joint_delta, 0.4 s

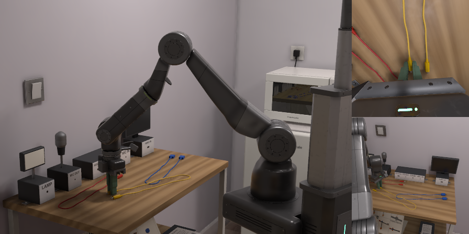R joints -46 55 79 -1 46 -43, 487 353 15, 1 0 -100, -100 1 -1, 11. Torso joints 495. Base. Camera -969 1213 667, 77 -60 -22, -61 -79 1

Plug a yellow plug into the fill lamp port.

R495482488500531535489 B500500500
